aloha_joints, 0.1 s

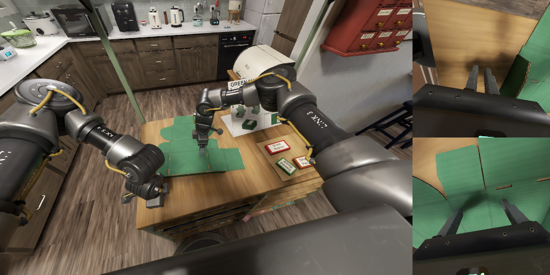R joints 92 8 -117 77 -56 9 74, 591 -70 856, 1 14 -99, -100 5 0, 89. L joints 95 6 -123 135 -68 -28 122, 370 123 863, 17 -1 -99, 98 -4 17, 15. Torso joints 754. Base. Head -11 49. Camera 148 -15 1449, 64 -13 -76, -20 -98 0
[1.656, 0.108, -2.148, 2.350, -1.195, -0.481, 2.136, 0.14, 1.606, 0.148, -2.040, 1.352, -0.982, 0.157, 1.297, 0.81, 0.754, 0.000, 0.000, 0.000, -0.200, 0.849]

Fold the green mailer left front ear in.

[1.655, 0.118, -2.149, 2.344, -1.193, -0.478, 2.118, 0.14, 1.592, 0.148, -2.048, 1.345, -0.971, 0.150, 1.285, 0.82, 0.754, 0.000, 0.000, 0.000, -0.198, 0.849]
